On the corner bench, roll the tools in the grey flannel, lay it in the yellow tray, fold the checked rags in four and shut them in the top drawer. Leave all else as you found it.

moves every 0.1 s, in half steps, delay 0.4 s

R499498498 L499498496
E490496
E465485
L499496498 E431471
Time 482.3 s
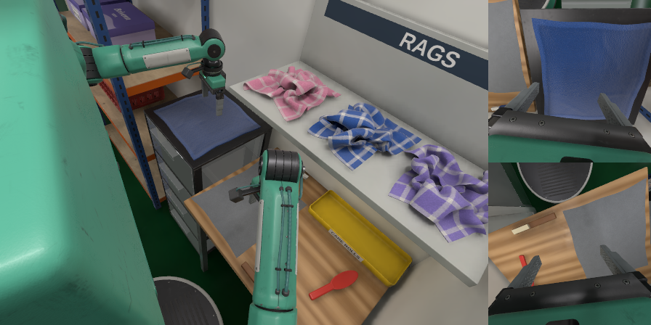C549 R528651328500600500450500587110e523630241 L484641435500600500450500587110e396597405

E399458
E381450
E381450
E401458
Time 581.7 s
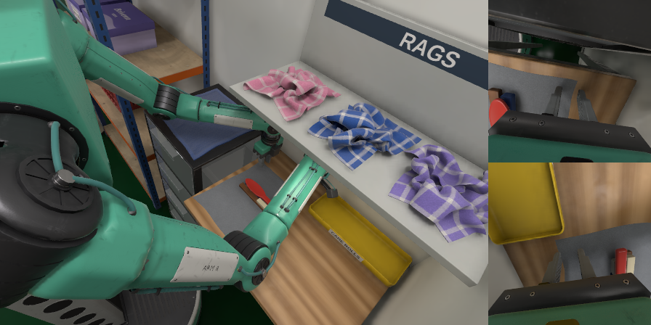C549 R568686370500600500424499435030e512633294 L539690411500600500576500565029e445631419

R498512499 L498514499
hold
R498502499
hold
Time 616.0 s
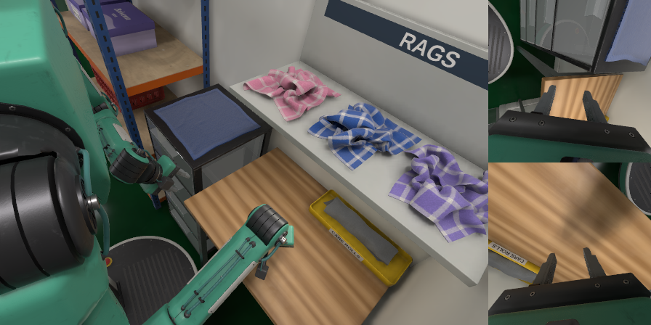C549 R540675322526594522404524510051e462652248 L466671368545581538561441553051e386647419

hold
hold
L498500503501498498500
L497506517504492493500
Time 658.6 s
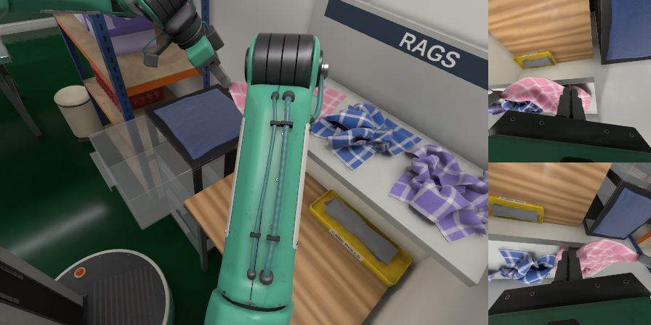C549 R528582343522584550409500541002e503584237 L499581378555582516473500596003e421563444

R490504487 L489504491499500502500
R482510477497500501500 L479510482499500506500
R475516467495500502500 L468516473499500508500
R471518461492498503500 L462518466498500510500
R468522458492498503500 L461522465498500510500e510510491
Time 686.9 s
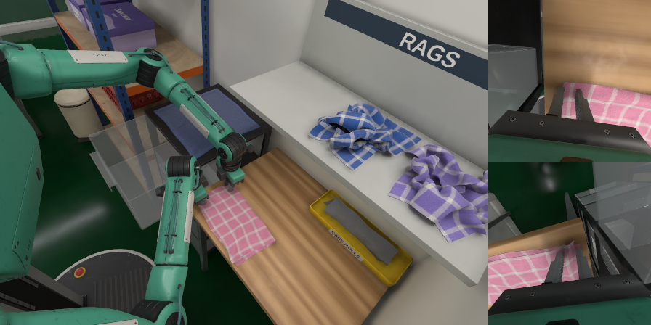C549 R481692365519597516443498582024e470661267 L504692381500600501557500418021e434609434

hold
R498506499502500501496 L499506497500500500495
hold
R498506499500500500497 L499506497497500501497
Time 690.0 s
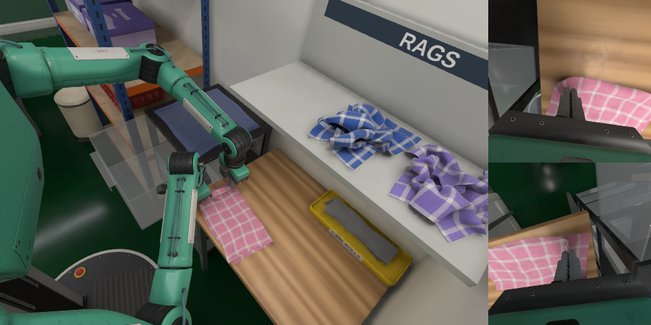C549 R483683362518597516443498582003e473659265 L507683377500600500557500418002e437605433

R492508508498500499519
R491500511e503494512
R489500510
R493500506
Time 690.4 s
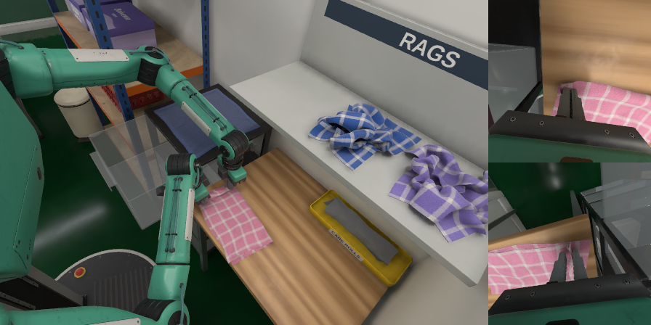C549 R483690364523597511443504582014e471660267 L505689380500600500557500418002e435607433

R496504500
R499506497
R499506497
hold
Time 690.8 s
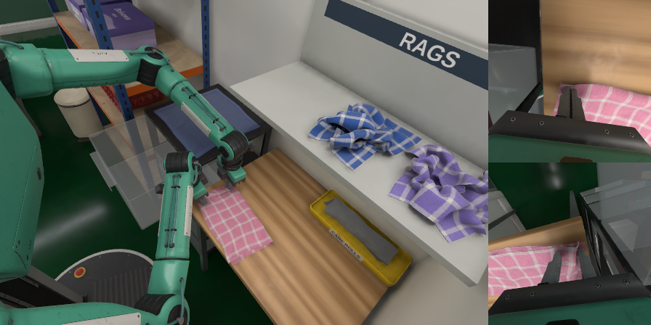C549 R481691366523597511443504582031e471659269 L505689380500600500557500418002e434608434

hold
R502504496500500500494
R503504493
R504504491498500499494
R504506491
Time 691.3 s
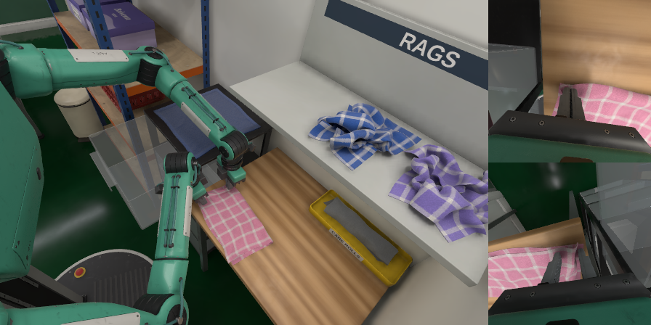C549 R481692366523597511443504582031e471659269 L505689380500600500557500418002e434608434

R504506491500500500494
R504506491
R504506491500500500495
R504506491
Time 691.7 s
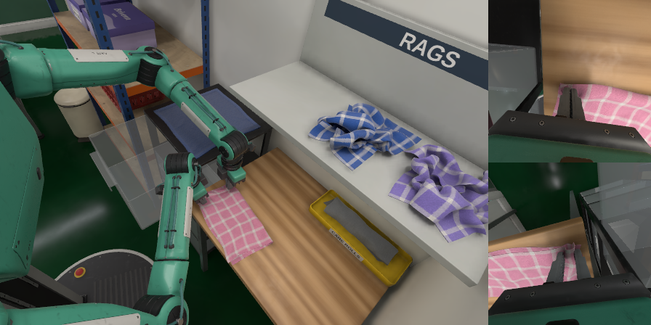C549 R481692366523597511443504582020e471659269 L505689380500600500557500418002e434608434

R501506492498500499497
R501506494
hold
hold
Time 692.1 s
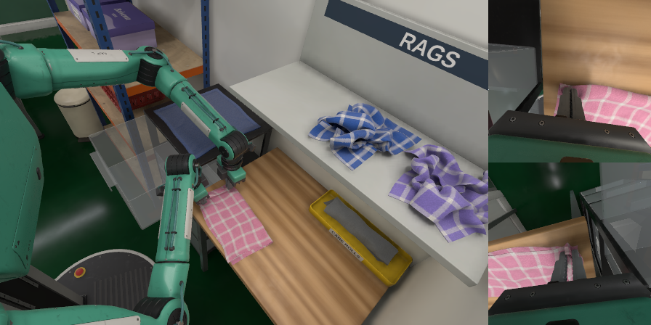C549 R482692365523597511443504582010e471659268 L505689380500600500557500418002e434608434

R501496494500500500497 L501494498
R501484492 L502490496
R504472491 L503480493
R506462487 L502472490
R510462482507500505500 L506468485
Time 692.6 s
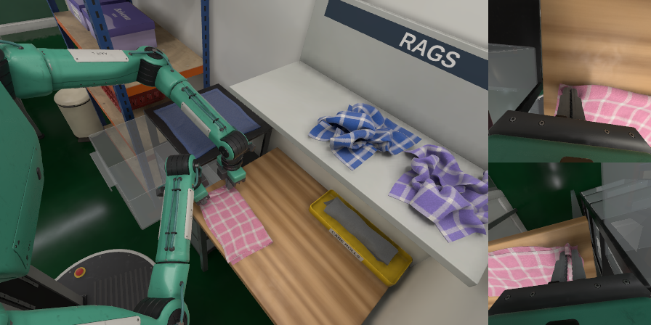C549 R482692364523597511443504582009e471659267 L505689380500600500557500418002e434608434

R511466479511500509500 L510470482
R509480484508500508500 L509482484
hold
R499498497
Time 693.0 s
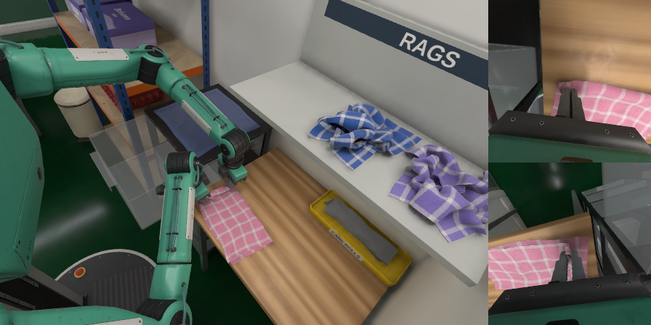C549 R483687363523597511443504582008e473659267 L506686379500600500557500418002e435606434

L497498501
hold
hold
R490512507 L492510508
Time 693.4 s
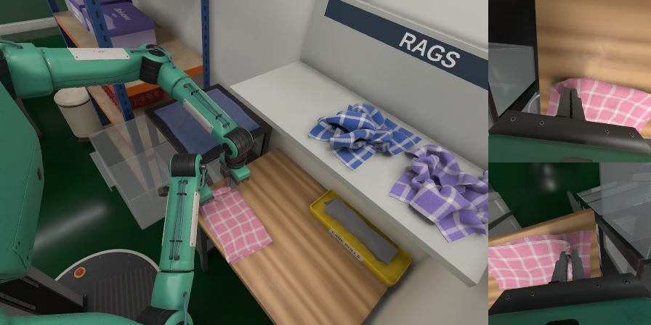C549 R485683360518597516443498582008e474659263 L508682376500600500557500418002e437605432

R484524517 L486524516
R480532520 L485534520
R484532517 L488532517
R487524510500500500497 L493524510
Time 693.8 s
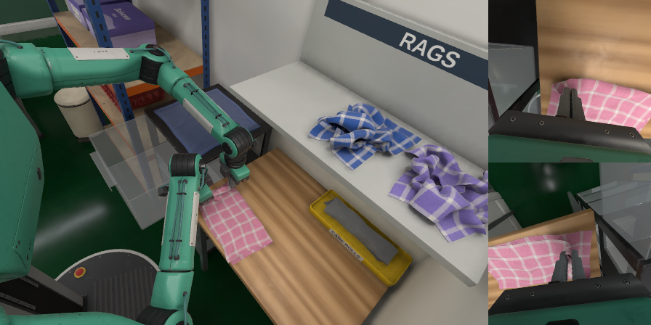C549 R485683360518597516443498582008e474659263 L507682377500600500557500418002e437605432

R491512505502500501519 L496514505500500500514
R494504504 L497504503
R493500506500500500529 L497500503500500500518
R491498511 L497496503
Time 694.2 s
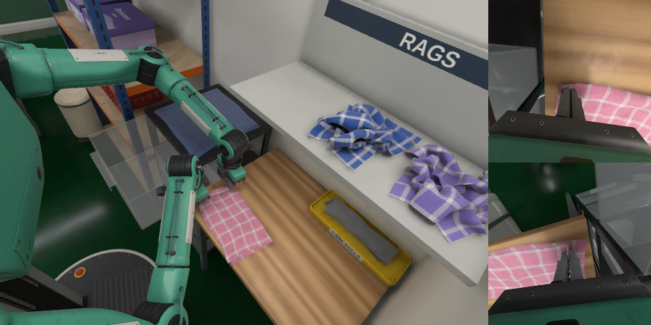C549 R481690364518597515443498582003e471660265 L505689381500600500557500418002e434608434

R488494512 L495494502
R490480507 L496480498e503486503
R497464497 L499466497501500498504
R504448480e520488494 L501452492
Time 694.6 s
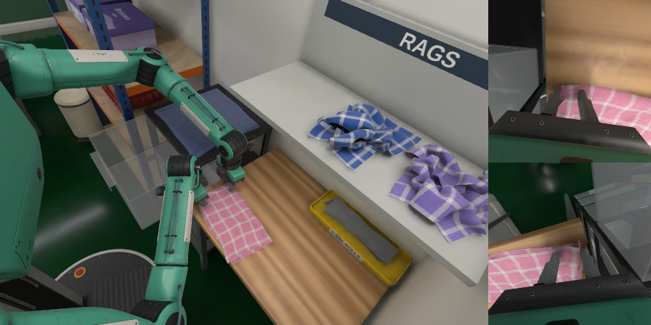C549 R480691366518597516443498582040e470661266 L504691382499600500557500418032e433609434

R508444466500500500503 L500450489
R508462473 L502464490
hold
R499498497
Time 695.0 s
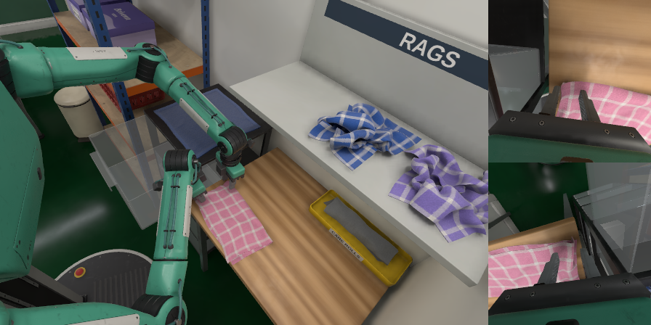C549 R479686367518597516443498582040e470660269 L504686382500600500557500418036e433606436

L498498499
hold
hold
hold
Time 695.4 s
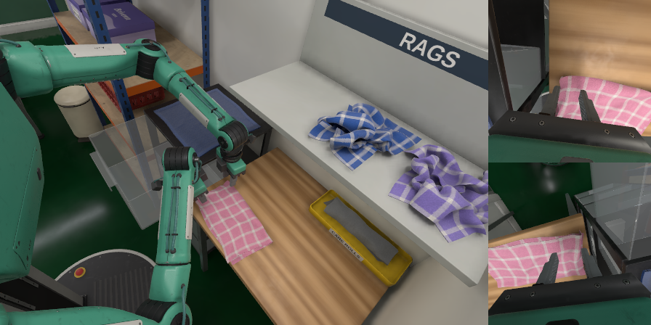C549 R480680363518597516443498582043e473659267 L505680381500600500557500418036e433603436

R505492478502498496500
R514486454502494495497
R522480429503490493500
R527476418503488493500 L501498494500500500503
R530476413503488493500 L504496486
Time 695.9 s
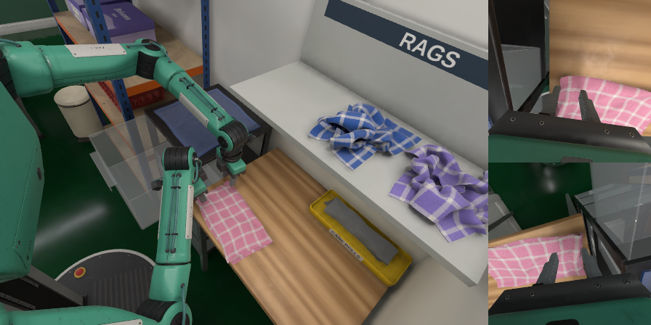C549 R480680362518597516443498582043e473659267 L504680381500600500557500418036e433603436

R531478413503486493500 L509496475
R535478415505484493500e523478399 L512494462502502501500
R539478417505482493497 L516494453502502501506
R541478415505482493500 L516494448500502500500
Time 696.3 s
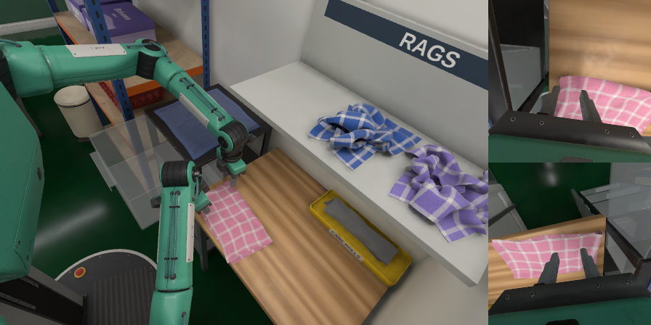C549 R484676350522596519438499578040e476659254 L505680380500600500557500418039e433603436

R539480417507482494500 L512498448500502500500
R538480418507480494500 L507500449
R536480422505482493500 L505502450500502500503
R530484437504486495500 L503506449
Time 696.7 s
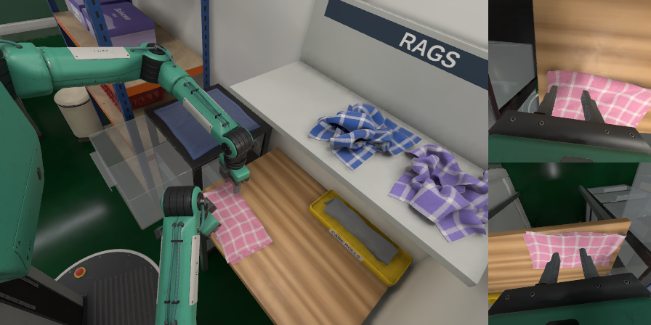C549 R493671331524594526428500569037e480655233 L508680372500600500556501417045e438604432

R519490456503490497497 L501508448e525506467
R510494478 L501508448e526504466
R503496493501498498500 L501506452
L499504462
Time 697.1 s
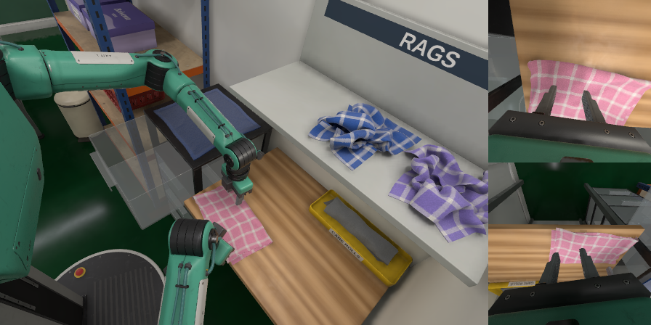C549 R501668314524591533419500559037e480648210 L510680362499600500555501417048e444605425

L497502472499500497503
L497500486
L498500495500500500500
hold
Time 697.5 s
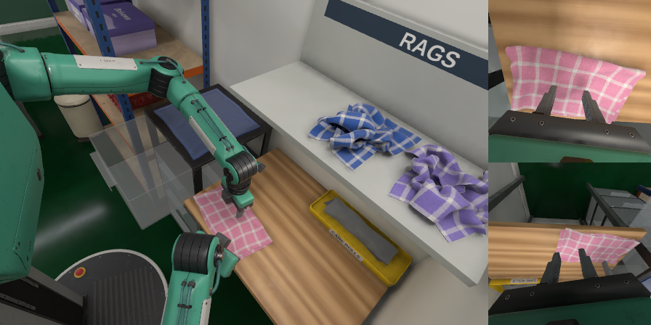C549 R504667310524590535417500556034e479644202 L510682351499600500555501417048e449607419

hold
hold
hold
hold
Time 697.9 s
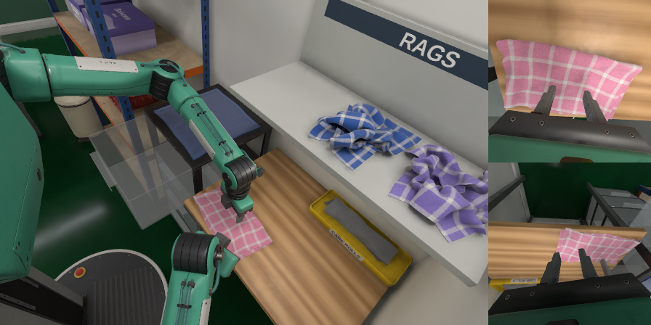C549 R504667310524590535417500556034e479644202 L510682348500600500555500417051e450608416

hold
R497498503 L497498503
hold
R497500503
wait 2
L490516502500502500500
L485534504500504500500
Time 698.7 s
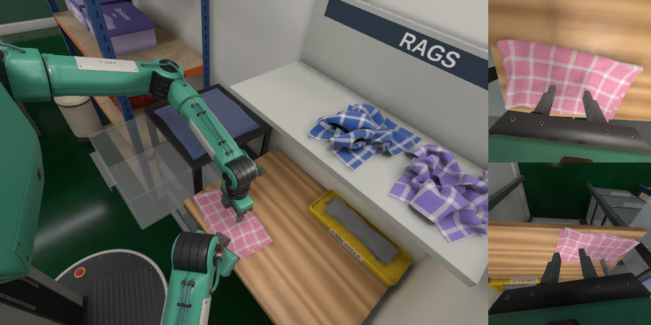C549 R503667310524590535417500556034e479644202 L510683349500600500555500417051e450608416

L485540504500504500500
L489532504
L493526501
L496520500
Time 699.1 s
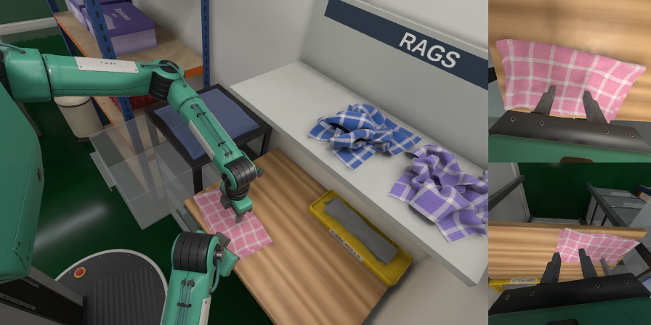C549 R503667310524590535417500556034e479644203 L509685349499600500555501416051e450608417

hold
L497506501
L497506501
hold
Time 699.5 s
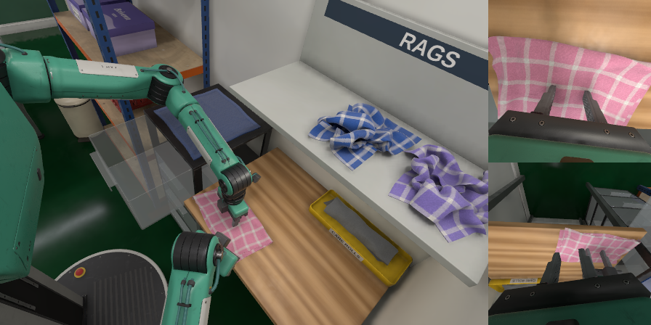C549 R503667310524590535417500556034e479644203 L508692350500600500553501415051e448612416

L497506501500500500492
hold
L496506500500500500497
hold
L496506500500500500492
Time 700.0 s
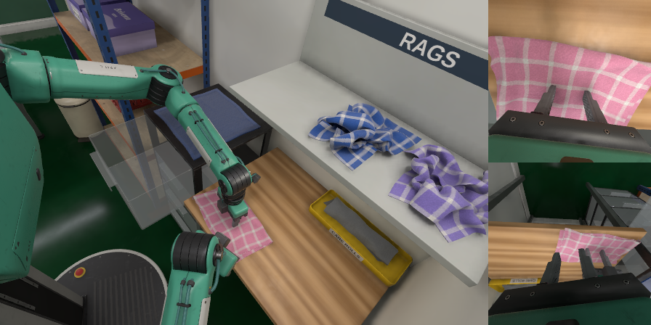C549 R503667310524590535417500556034e479644203 L508692349500600500553500415048e448612416

hold
L497506501502500501492
hold
L497506501499500502497
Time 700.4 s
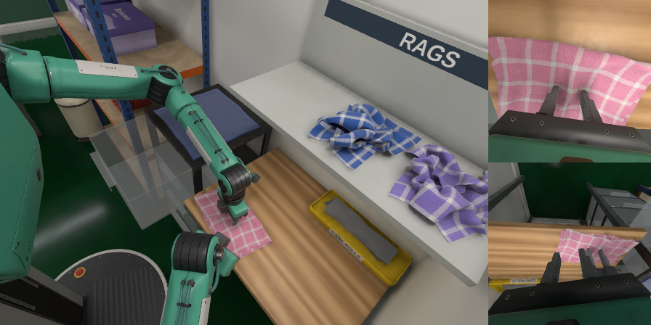C549 R503667310524590535417500556034e479644203 L508692349500600500553500415033e448613417

hold
L497506503500500500492
hold
L495506502500500500497
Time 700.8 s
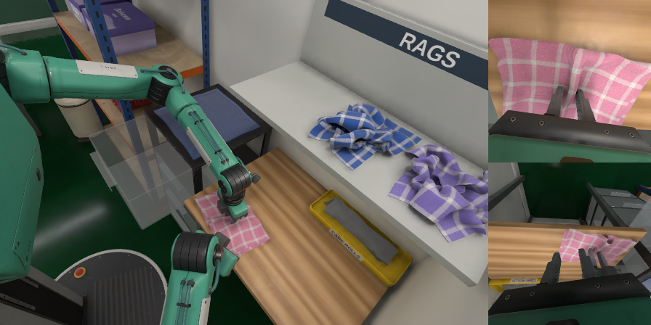C549 R503667310524590535417500556034e479644203 L508692349500600501553500415025e448612416

hold
L495506502500500500495
hold
hold
